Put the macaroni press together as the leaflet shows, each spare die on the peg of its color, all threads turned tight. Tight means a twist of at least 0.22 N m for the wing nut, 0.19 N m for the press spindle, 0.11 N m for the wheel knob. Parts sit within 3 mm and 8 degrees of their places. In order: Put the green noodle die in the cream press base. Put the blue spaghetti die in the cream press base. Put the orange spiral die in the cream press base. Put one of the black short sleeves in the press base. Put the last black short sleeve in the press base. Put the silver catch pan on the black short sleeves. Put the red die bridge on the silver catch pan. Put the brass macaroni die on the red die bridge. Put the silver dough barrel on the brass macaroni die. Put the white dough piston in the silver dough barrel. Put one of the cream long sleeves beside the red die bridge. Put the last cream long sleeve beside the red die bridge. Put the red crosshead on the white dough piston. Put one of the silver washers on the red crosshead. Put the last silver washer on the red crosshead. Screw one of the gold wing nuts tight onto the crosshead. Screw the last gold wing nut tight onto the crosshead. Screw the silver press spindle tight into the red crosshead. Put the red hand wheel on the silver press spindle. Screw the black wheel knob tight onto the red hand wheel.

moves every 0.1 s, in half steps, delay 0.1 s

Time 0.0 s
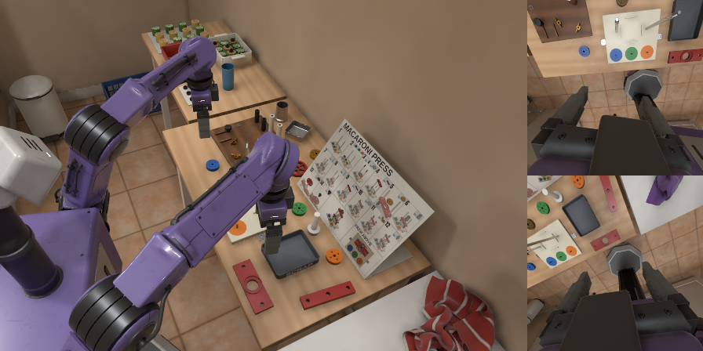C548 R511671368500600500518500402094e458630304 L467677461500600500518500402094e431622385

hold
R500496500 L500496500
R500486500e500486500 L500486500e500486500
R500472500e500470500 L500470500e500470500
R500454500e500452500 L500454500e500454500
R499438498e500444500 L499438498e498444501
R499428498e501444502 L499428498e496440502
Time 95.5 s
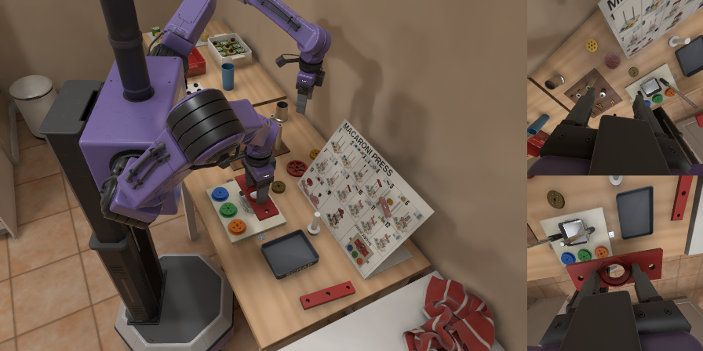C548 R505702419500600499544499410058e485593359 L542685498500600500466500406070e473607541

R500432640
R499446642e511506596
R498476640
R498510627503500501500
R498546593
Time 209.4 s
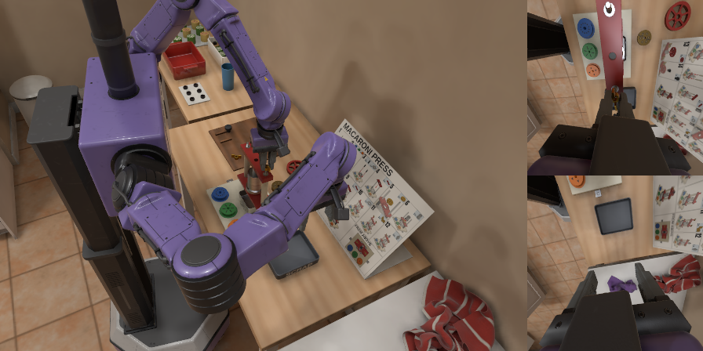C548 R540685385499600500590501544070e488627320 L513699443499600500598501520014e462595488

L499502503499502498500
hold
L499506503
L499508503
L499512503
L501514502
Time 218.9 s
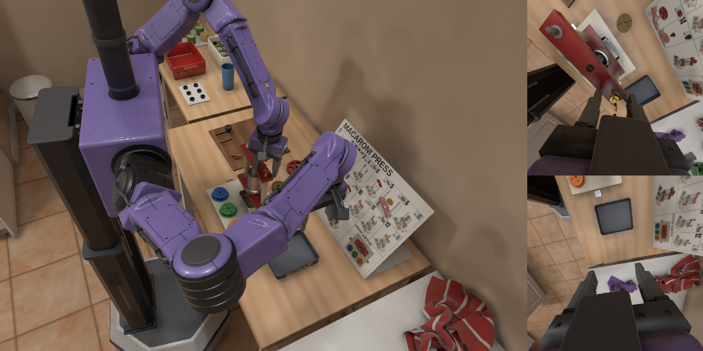C548 R540685385499600500590501544070e488627320 L513705443500600499593500462046e469600495

L500500500500636500466e538546561
L500500500500652500500
L500500500500656500500e536560562
L500500500500656500500
L500500500500656500500e532564553
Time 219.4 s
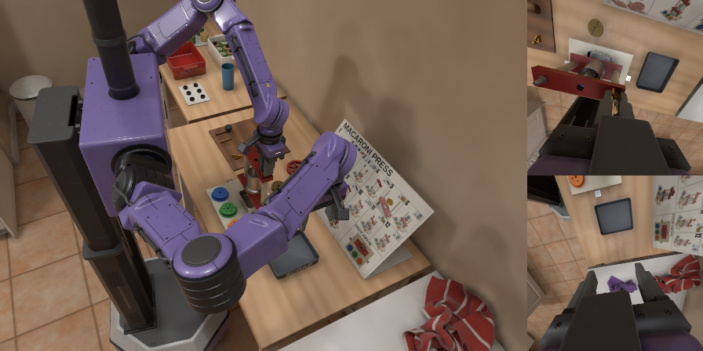C548 R541685385499600500590501544070e488627320 L513705443499600500549500413014e474607504

L500500500500658500500
L500500500500658500500e527566544
L501500502500658500500
L501500502500658500500e522568538
L499500503500658500500
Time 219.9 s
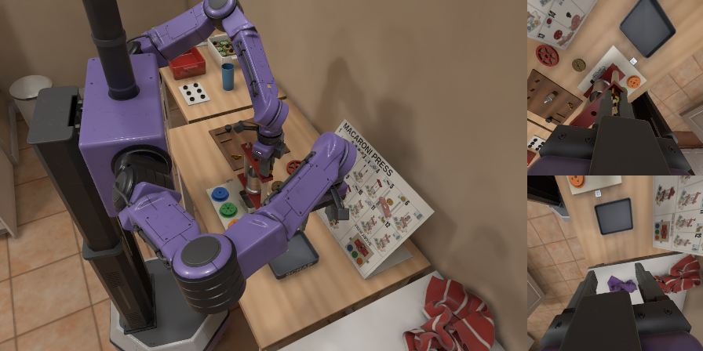C548 R540685385499600500590501544070e488627320 L513705443500600500441500420014e480619513

L499500503500658500500e517568529
L499500503500658500500
L501500502500658500500e514568522
L501500502500658500500
L501500502500658500500e511570517
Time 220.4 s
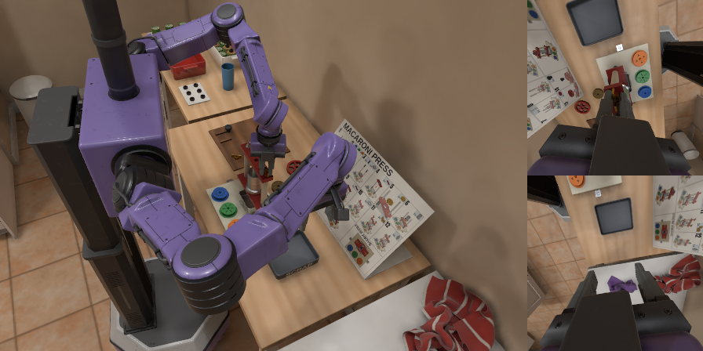C548 R540685385499600500590501544070e488627320 L512705442500600500401500512014e483631519

L502500504499658498500
L502500504499658498500e506568515
L502500504499658498500
L502500504499658498500e502562508
L502500504500658500500
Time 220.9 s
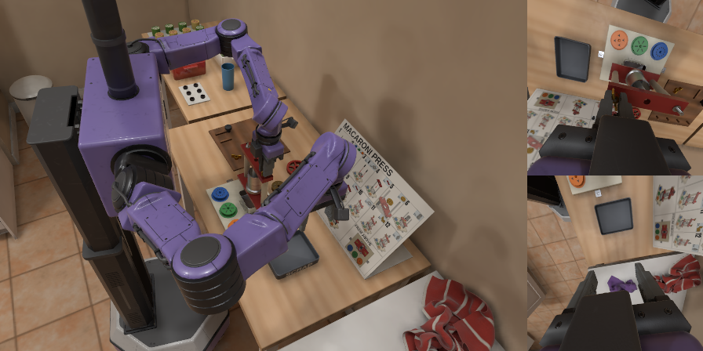C548 R540685385499600500590500544070e488627320 L512705443500600500460500592014e484644522

L504500503500658500500e499566503
L504500503500658500500
L503502501500658500500e498568496
L503502501500658500500
L503502501498658501500e495566494
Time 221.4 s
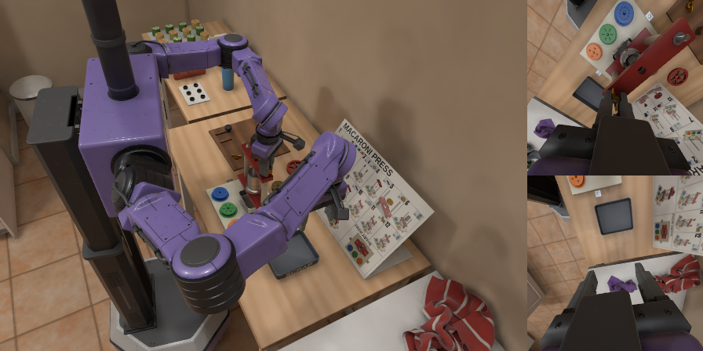C548 R540684385499600500590500544070e488627320 L512705443500600500560500580014e485655522

L503502501498658501500
L503502501500658500500e494562488
L503502501500650500500
L503502501500612500500
hold
